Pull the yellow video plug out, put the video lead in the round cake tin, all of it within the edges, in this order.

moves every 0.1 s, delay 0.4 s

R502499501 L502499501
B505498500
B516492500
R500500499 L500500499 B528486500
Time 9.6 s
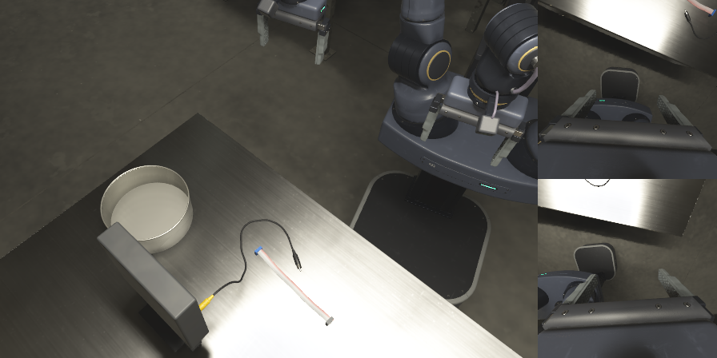C556 R510654430500600500411500545110e573599477 L581657371500600500411500545110e658601387

B532484500
B527487500
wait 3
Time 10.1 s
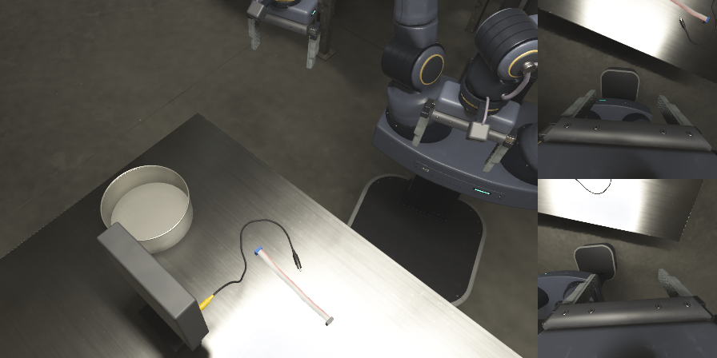C556 R502655424500600500411500545110e565599471 L573657365500600500411500546110e650601381

hold
hold
hold
hold
hold
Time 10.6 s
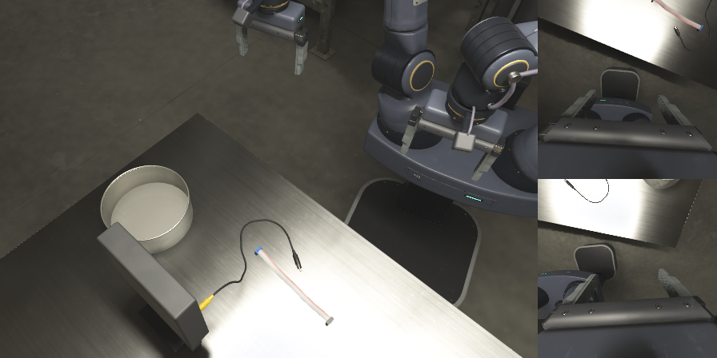C556 R500654422500600500411500545110e562599469 L570657363500600500411500546110e647601379

R501500495499500501500
R499502487498501501500
R496504473497502502500
R494506462495503503460
R492508451493503504460
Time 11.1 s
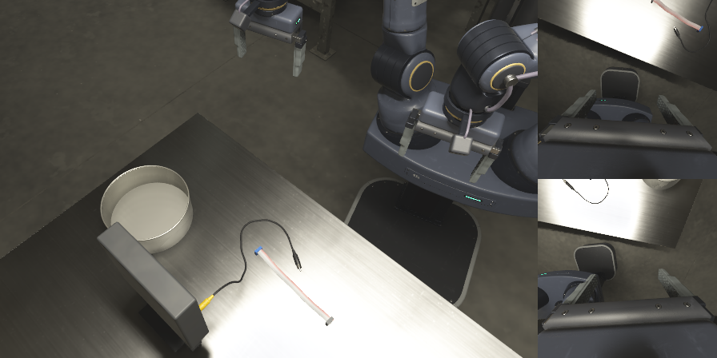C556 R499655421500600500411500545110e562599469 L570657363500600500411500546110e647601379

R491509445492504504460
R490510442492504505500
R490510443492504505460
R490509442492504505460
R490509442492505505460
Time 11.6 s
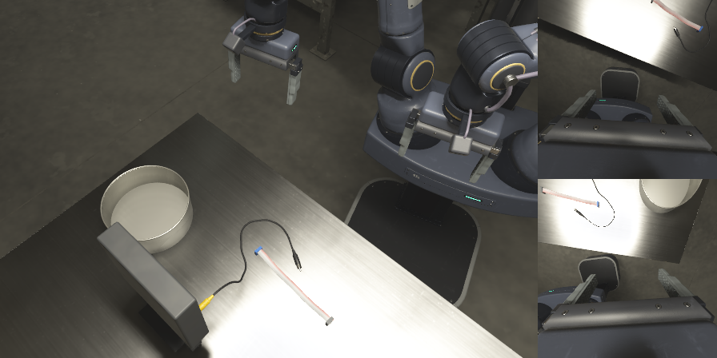C556 R495659398494599490414500551096e552600463 L570657363500600500411500546110e647601379

R490509442492505506465
R490510441492504506500
R490511442492504506500
R489513443492504506500
R487516445492504506500
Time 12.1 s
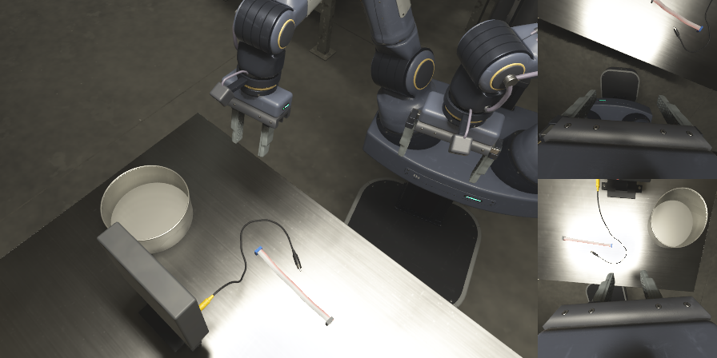C556 R489664368484596478418500557026e539604450 L570657363500600500411500546110e647601379

R486519445492504506500
R485523449492505506500
R484527452493505507500
R483530461494504506500
R485529470494503505500e489519475
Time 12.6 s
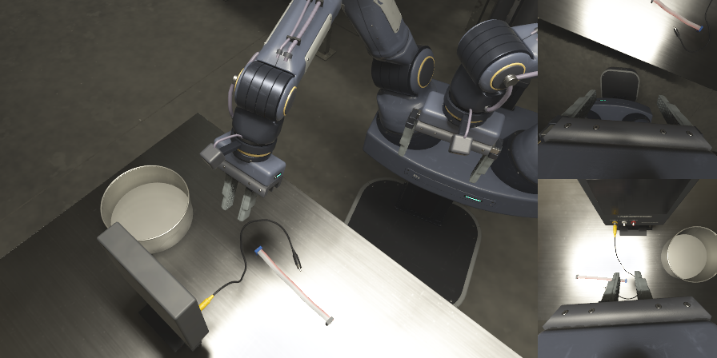C556 R482673339474591468422500563025e530610432 L570657363500600500411500546110e647601379

R488521482495502504500
R493514491497501503500
R497506497
hold
hold
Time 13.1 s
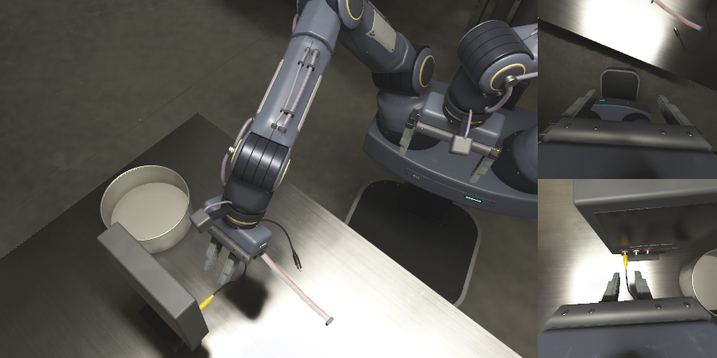C556 R475687323465585461426500568025e525619417 L570657363500600500411500546110e647601379

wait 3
R502498501
hold
hold
R501498500
hold
hold
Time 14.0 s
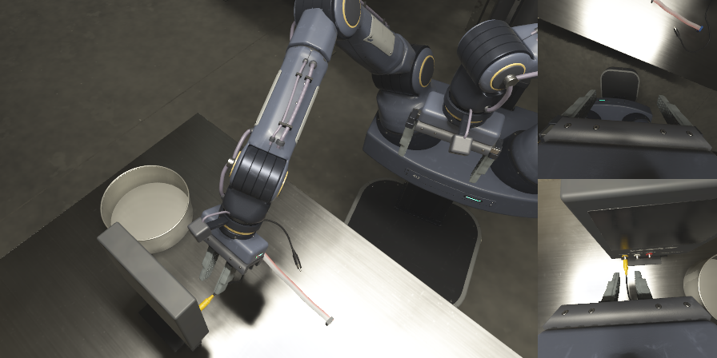C556 R475688322464585461426500568025e525620416 L570657363500600500411500546110e647601379

R501501500
R500503498
R498508495
R497511493500501500500
R496514492
R495515492
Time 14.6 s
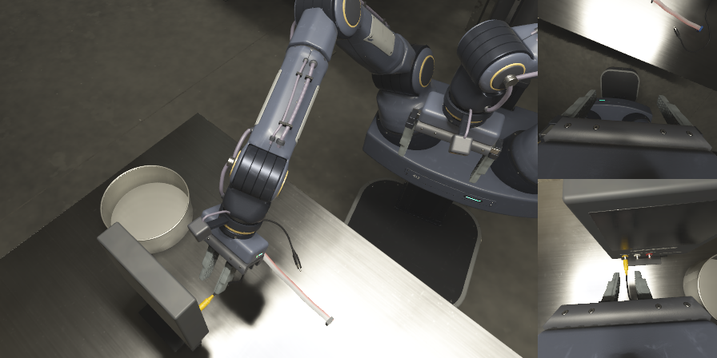C556 R475688322464585461426500567025e525620416 L570657363500600500411500546110e647601379

R495515493
R495513494
R497509495
R498505497
hold
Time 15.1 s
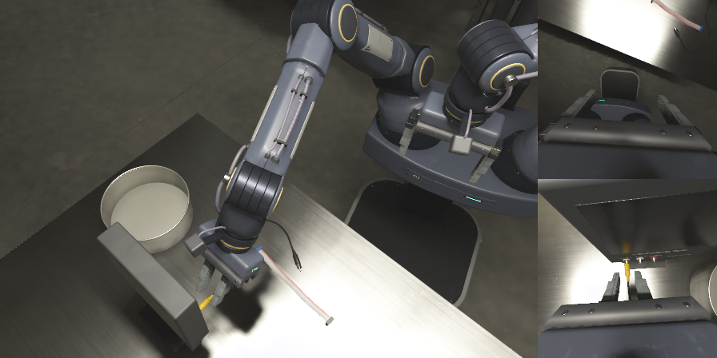C556 R472695318464585461427500568025e523625410 L570657363500600500411500546110e647601379

hold
R501499501500500501475
hold
hold
hold
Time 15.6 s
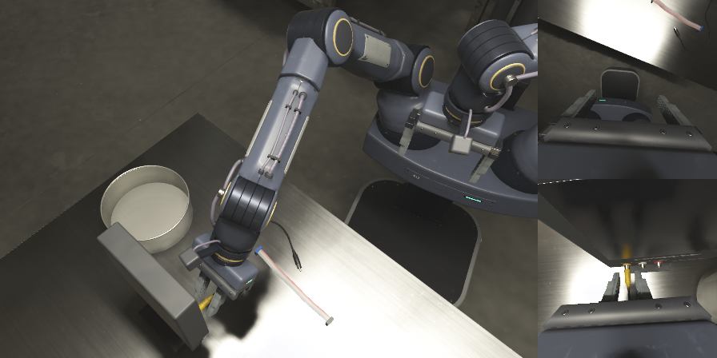C556 R470699316464585461427500568025e522628408 L570657363500600500411500546110e647601379

hold
hold
hold
R503499502
R504499504
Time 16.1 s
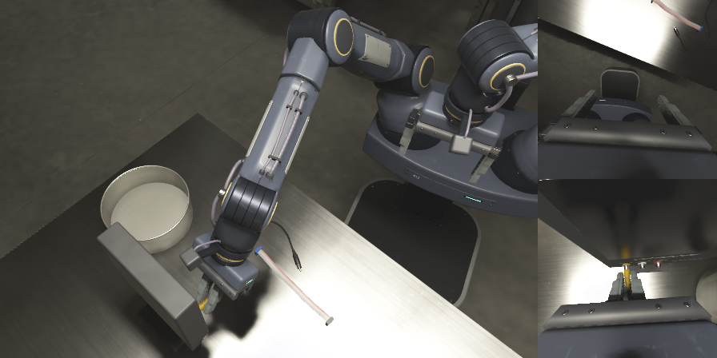C556 R470699316463585461427500568010e522627408 L570657363500600500411500546110e647601379

R507499506
R510499509
R513499512
R515499514
R511499511
R507499507
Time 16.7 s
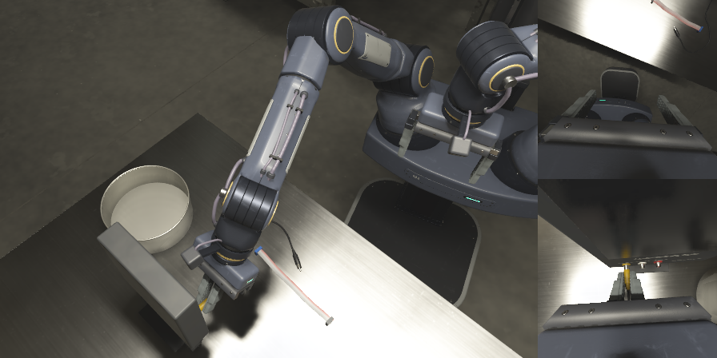C556 R471699317463584460427500568009e522626410 L570657363500600500411500545110e647601379

R504499504
R503499502
hold
hold
R502491502499500501500
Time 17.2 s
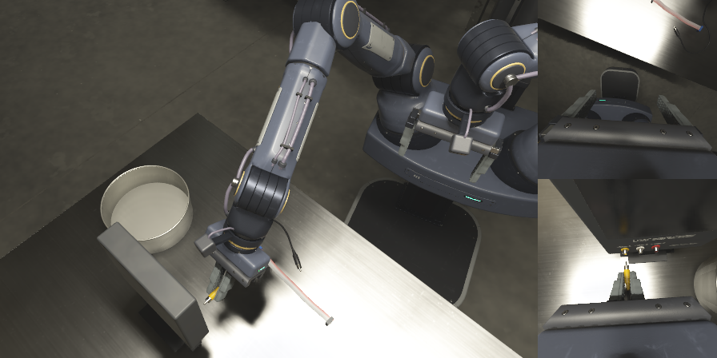C556 R475699322463585461427500568009e524622413 L570657363500600500411500546110e647601379

R503482504497500502500
R504467508494500505500
R506457512493500507500
R509448516492500508500
R510446519491500508500
R511445522491500509500
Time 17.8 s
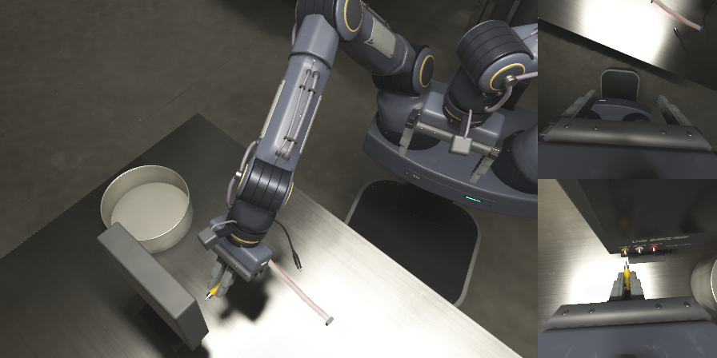C556 R476690324460581457427500568009e526618417 L570657363500600500411500546110e647601379

R512445525491500509500
R513446525491500509500
R512445525491500508500
R512445525491500508500
R512445525491500508500
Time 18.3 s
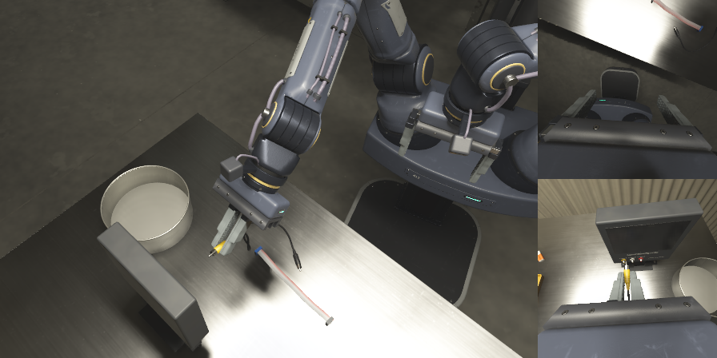C556 R481666333450567446427500568009e538605436 L570657363500600500411500546110e647601379

R513446524491500509500
R513444524491500509500
R511445522491500509500
R509446519491500509500
R505445515490500509500
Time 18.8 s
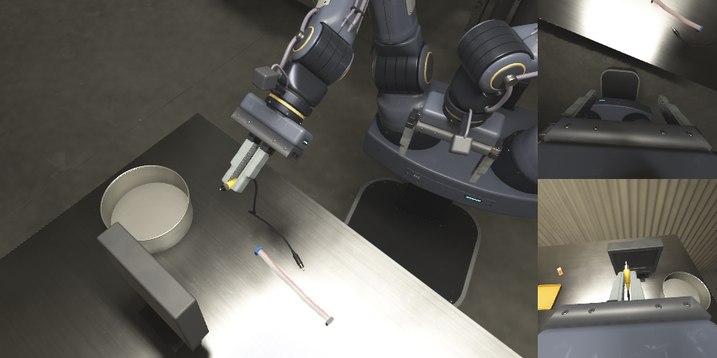C556 R486638346441550436427500568009e548601457 L570657363500600500411500546110e647601379

R501444512490500509500
R491443509490500509500
R483445506491500509500
R477452506492500508500
R474459506493500507500
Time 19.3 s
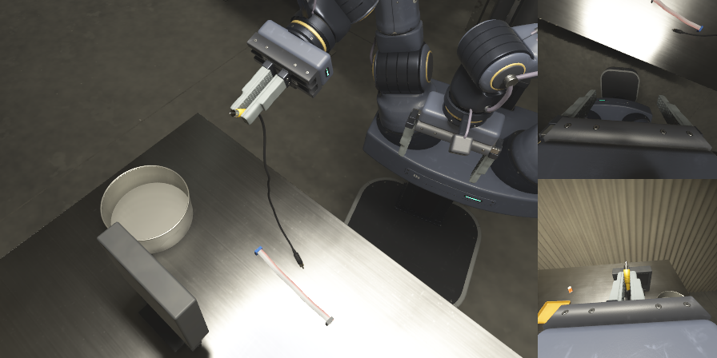C556 R489610355435529430427500568009e553602470 L570657363500600500411500546110e647601379

R472472506495500504500
R470485506497500502500
R463493507
R457497508
R453499509
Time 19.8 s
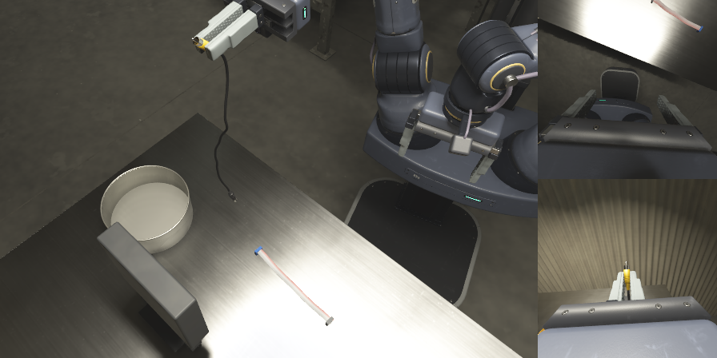C556 R477588357433512427427500568009e552601467 L570657363500600500411500546110e647601379

R455499509
R460498508
R467498506500500501500
R471498506
R474499506
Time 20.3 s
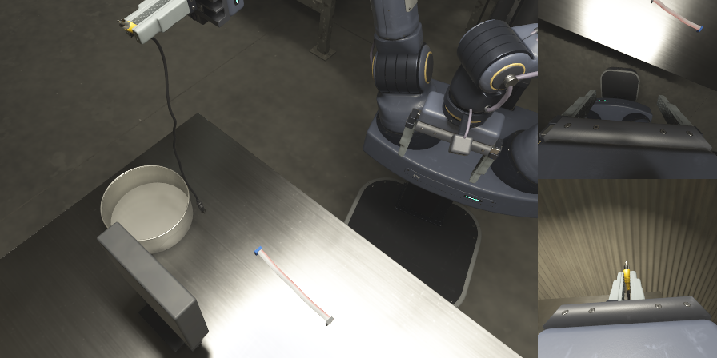C556 R454587361433511427427500568009e548601457 L570657363500600500411500546110e647601379

R476499505
R479499504
R486498503
R493498502
R498499502
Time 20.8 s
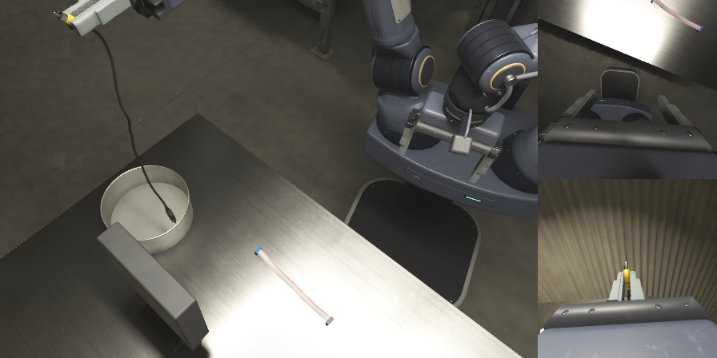C556 R438587364433511427427500568009e540603449 L570657363500600500411500546110e647601379

hold
hold
R502498500
hold
hold
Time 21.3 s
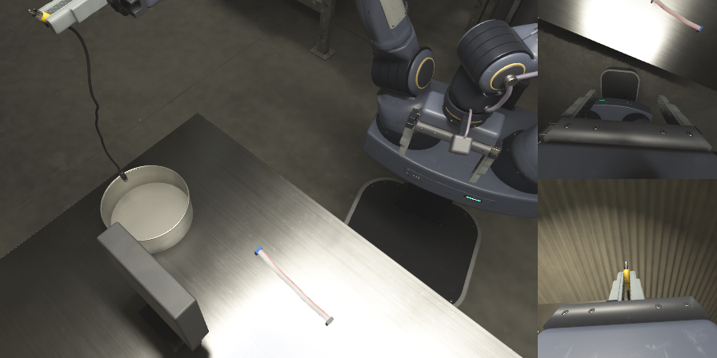C556 R433587365432510427427500568009e537605446 L570657363500600500411500546110e647601379

hold
hold
hold
R503499501
hold
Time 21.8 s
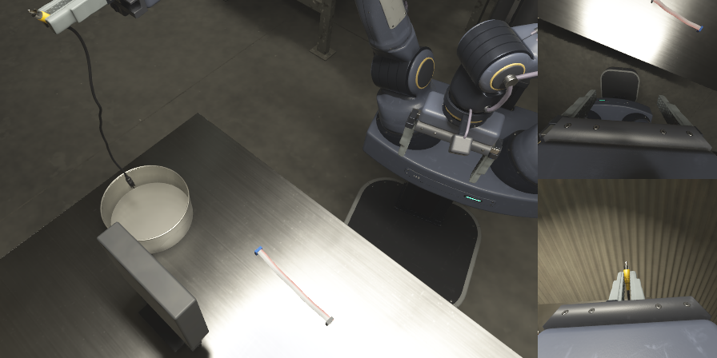C556 R433587364432510427427500568009e537605446 L570657363500600500411500546110e647601379

hold
hold
hold
hold
hold
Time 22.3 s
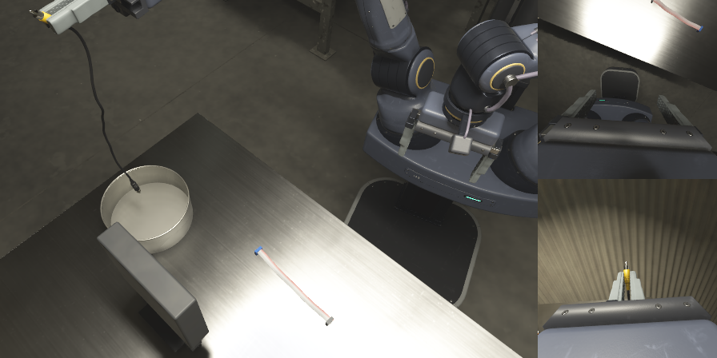C556 R434587364432510427427500568009e537605446 L570657363500600500411500546110e647601379

hold
hold
hold
hold
hold
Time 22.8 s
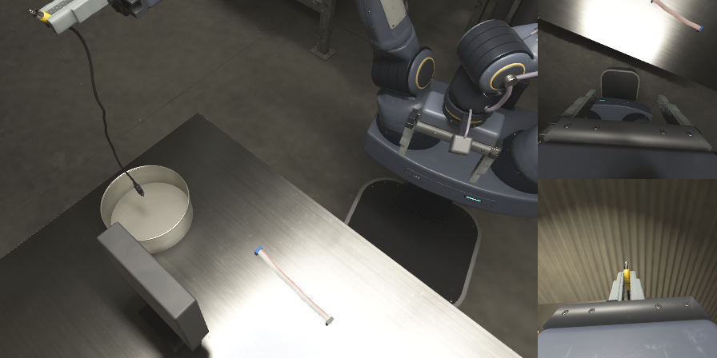C556 R434587364432510427427500568009e537605446 L570657363500600500411500546110e647601379

hold
hold
hold
hold
hold
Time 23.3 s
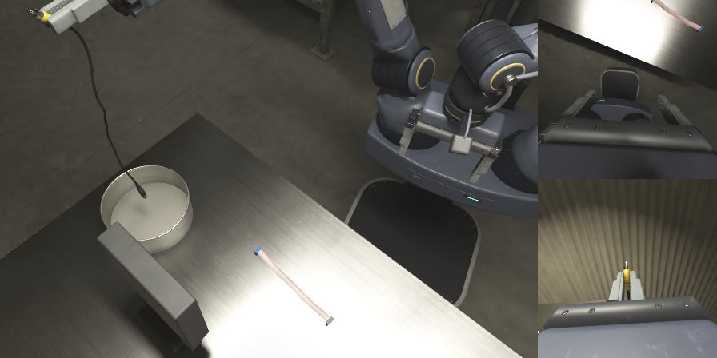C556 R434587364432510427427500568009e537605446 L570657363500600500411500546110e647601379

hold
hold
hold
hold
hold
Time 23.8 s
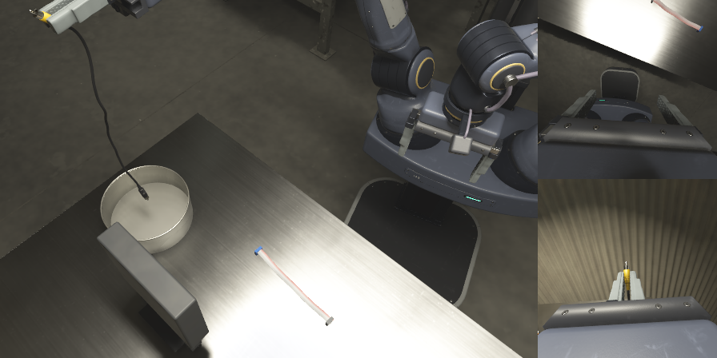C556 R434587364432510427427500568009e537605446 L570657363500600500411500546110e647601379

hold
hold
hold
hold
hold
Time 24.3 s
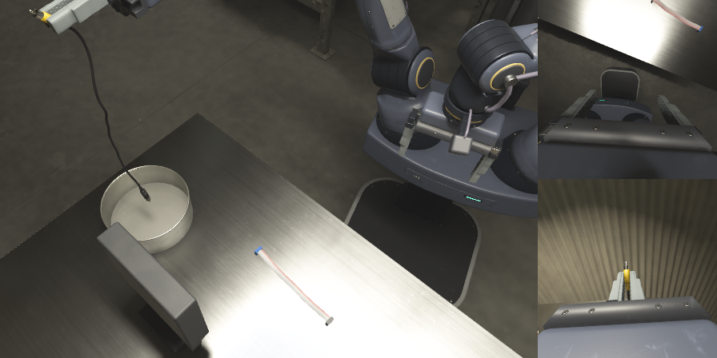C556 R434587364432510427427500568009e537605446 L570657363500600500411500546110e647601379

hold
hold
hold
hold
hold
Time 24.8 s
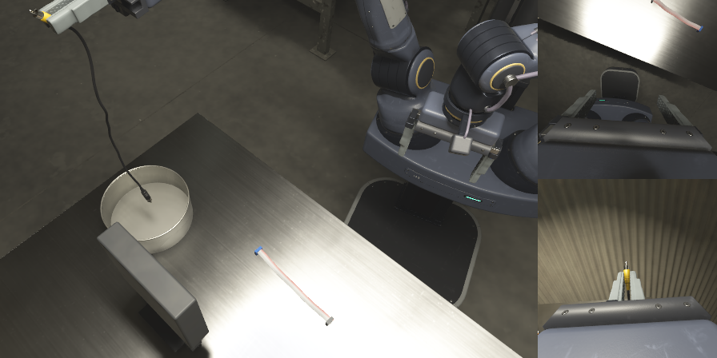C556 R434587364432510427427500568009e537605446 L570657363500600500411500546110e647601379

hold
hold
R503503500
R504508499
R506517497
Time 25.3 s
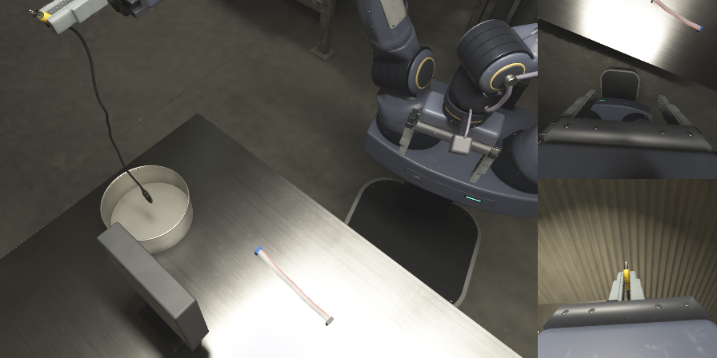C556 R434587364432510427427500568009e537605446 L570657363500600500411500546110e647601379

R508526496
R510538495
R511545497
R509542504
R507534512
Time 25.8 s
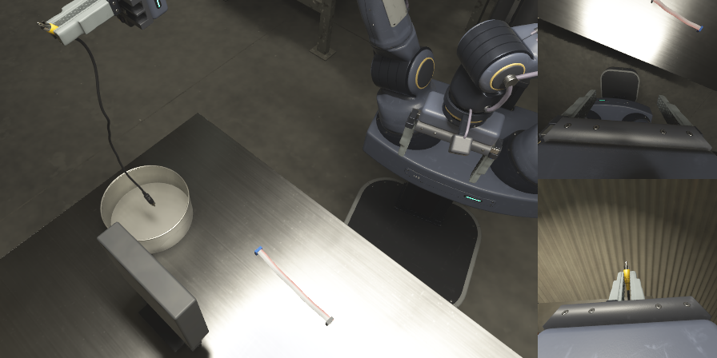C556 R435594363432510427427500568009e539604449 L570657363500600500411500546110e647601379

R505530516
R499531519
R492530522
R484531522e488506507
R475534519
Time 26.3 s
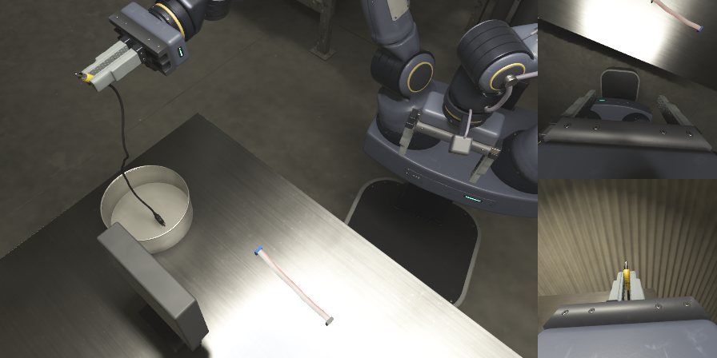C556 R439614366432510427427500568009e541603456 L570657363500600500411500546110e647601379

R466537512501500499500
R464538499504500497500
R467538488507500494500
R474536478509500491500
R482535472511500489500
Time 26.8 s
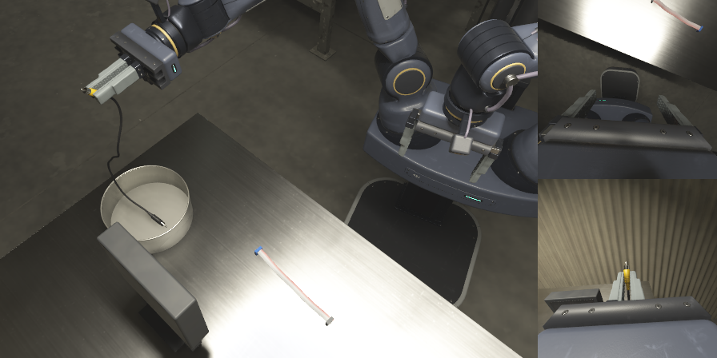C556 R428631375433511427426500568009e533608459 L570657363500600500411500546110e647600379

R493535467513501488500
R504538464514501488500
R517539467515501487500
R526540474515501487500
R534539485514500487500
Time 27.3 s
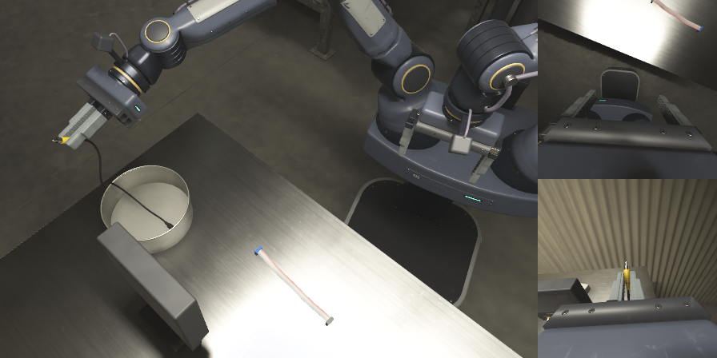C556 R416654362437537431426500567009e520616442 L570657363500600500411500546110e647600379

R539541497514500486500
R538539514514500486500
R535539526514500487500
R524538536514500488500
R514539541514500487500
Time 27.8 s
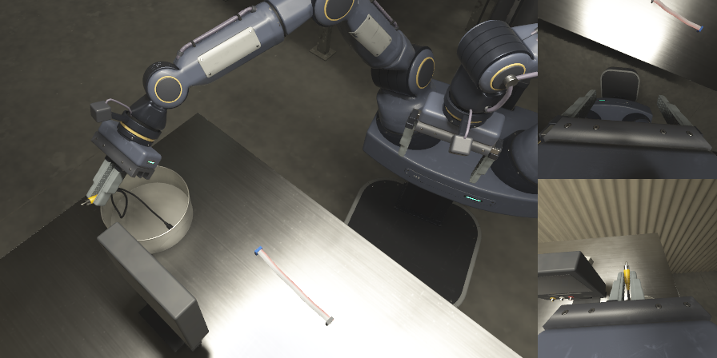C556 R428673353448564443426500568009e525616424 L570657363500600500411500546110e647600379

R501539539514500486500
R490540535514500487500e478524484
R483541525511500490500e473533481
R480541514508500493500
R483537504505500496500
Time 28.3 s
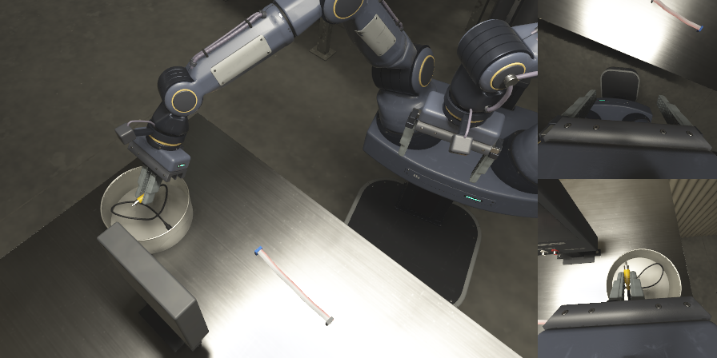C556 R438693370465586462427500568009e525616423 L570657363500600500411500546110e647600379

R488531498
R494520496501500500500
R498512497
R500504498500500500500
hold
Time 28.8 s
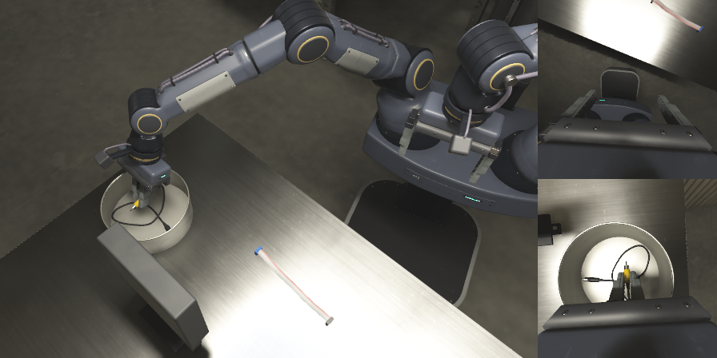C556 R429713376476594474426500568009e513632416 L570657363500600500411500546110e647601379

hold
hold
hold
hold
hold
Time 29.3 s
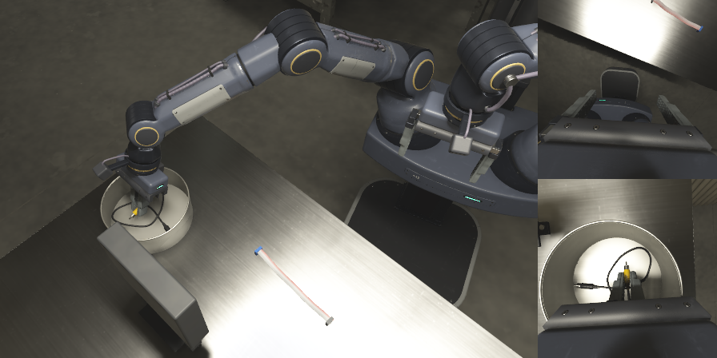C556 R428717375477594475426500568009e512635414 L570657363500600500411500546110e647601379

R502499500500500500523
hold
hold
hold
hold
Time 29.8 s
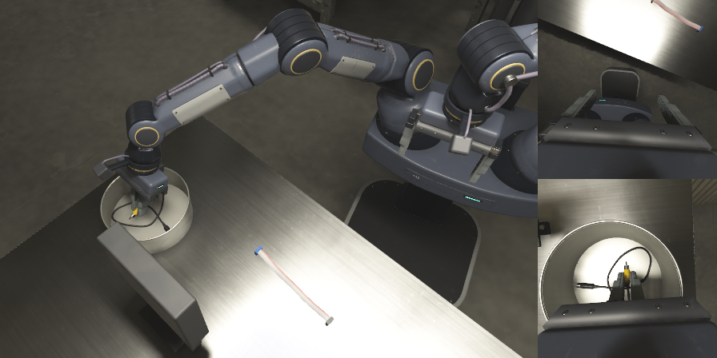C556 R428717375477594475426500568009e512635414 L570657363500600500411500546110e647601379

hold
R501498501
R501493501
R501487501
R502474500
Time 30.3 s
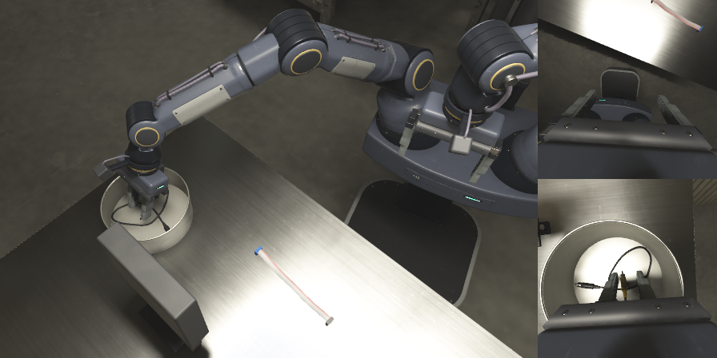C556 R428717375477594475426500568032e512635414 L570657363500600500411500546110e647601379

R502462500
R504450502
R508447505
R513444506
R518446508
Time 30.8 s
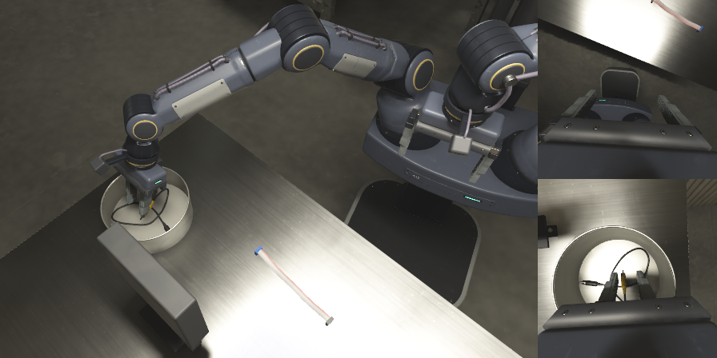C556 R429708375477594475426500568032e514632416 L570657363500600500411500546110e647601379

R520452509
R521457510
R517469508
R512478506
R506489503
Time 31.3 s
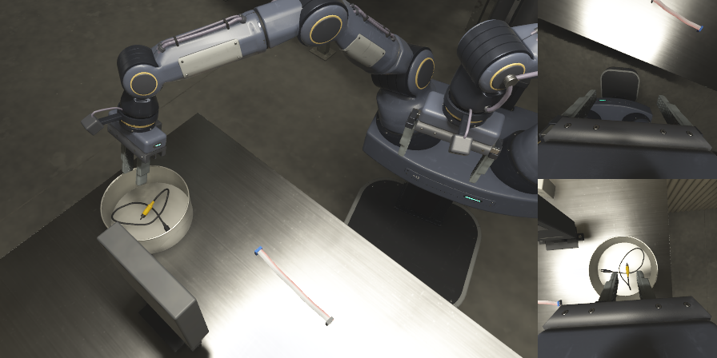C556 R436679379476594475426500568032e522620421 L570657363500600500411500546110e647601379

hold
hold
hold
hold
hold
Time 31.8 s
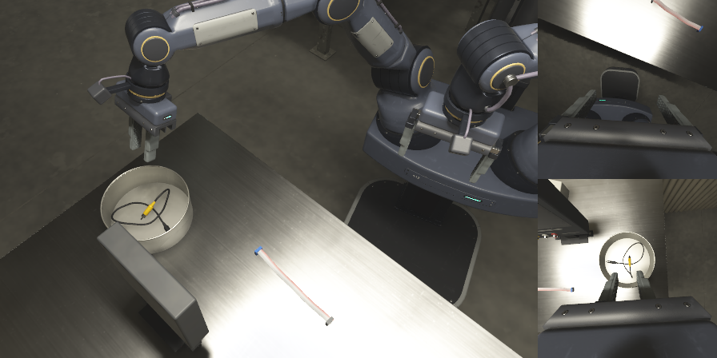C556 R440672381477594475426500568032e526615425 L570657363500600500411500546110e647601379

hold
hold
hold
hold
hold
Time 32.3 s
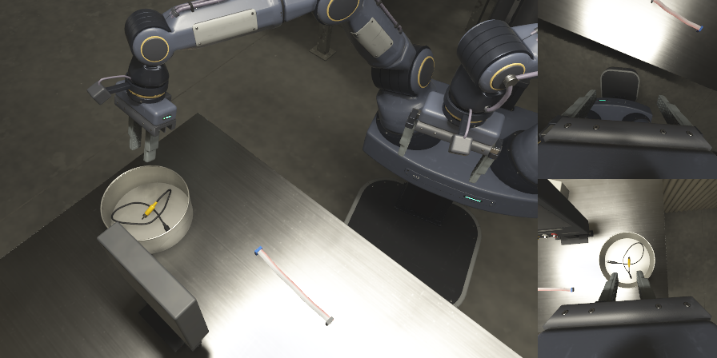C556 R440672381477594475426500568032e526615425 L570657363500600500411500546110e647601379

hold
hold
hold
hold
hold
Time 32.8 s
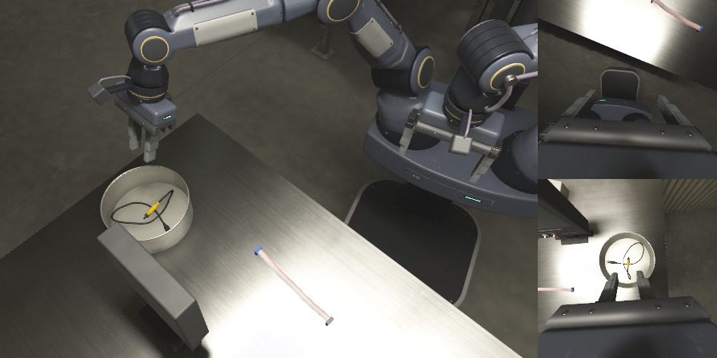C556 R440672381477594475426500568032e526615425 L570657363500600500411500546110e647601379

hold
hold
hold
hold
hold
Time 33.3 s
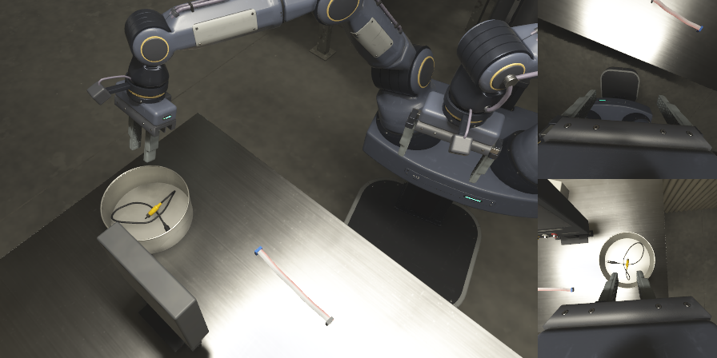C556 R440672381477594475426500568032e526615425 L570657363500600500411500546110e647601379

hold
hold
hold
hold
hold
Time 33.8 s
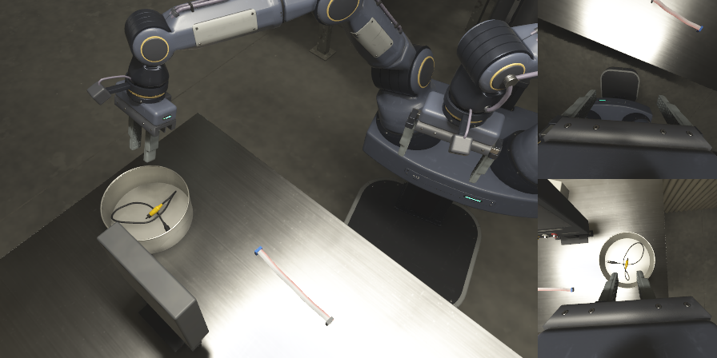C556 R440672381477594475426500568032e526615425 L570657363500600500411500546110e647601379

hold
hold
hold
hold
hold
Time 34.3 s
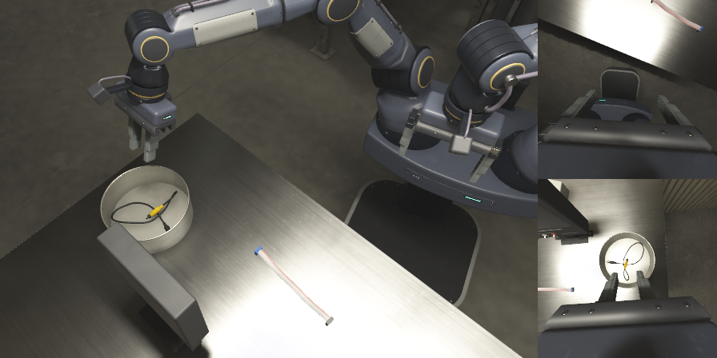C556 R440672381477594475426500568032e526615425 L570657363500600500411500546110e647601379

hold
hold
hold
hold
hold
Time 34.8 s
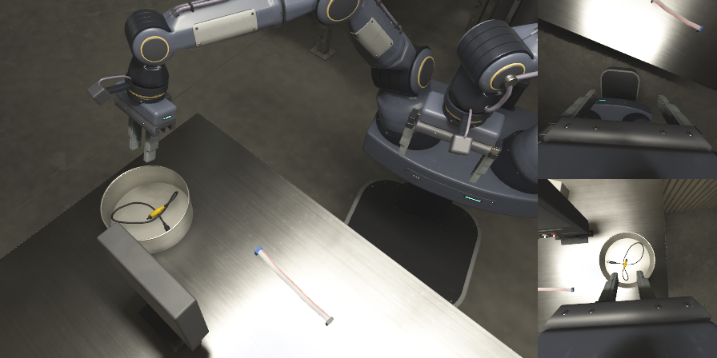C556 R440672381477594475426500568032e526615425 L570657363500600500411500546110e647601379

hold
hold
hold
hold
hold
